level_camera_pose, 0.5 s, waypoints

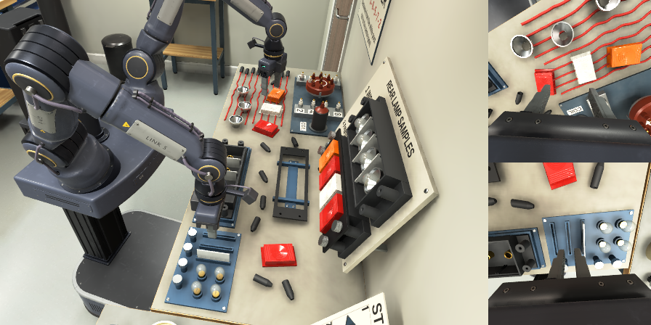R -59 678 509, 0 100 1, -15 1 -99, 16. L 111 640 1115, 0 100 0, 62 0 78, 68. Base. Camera 773, 1 67 74, 100 -2 0
R485670377500600501485501401016 L528660529500600500562500578068 B500500500

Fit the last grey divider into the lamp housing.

R485673369500600500485500401016
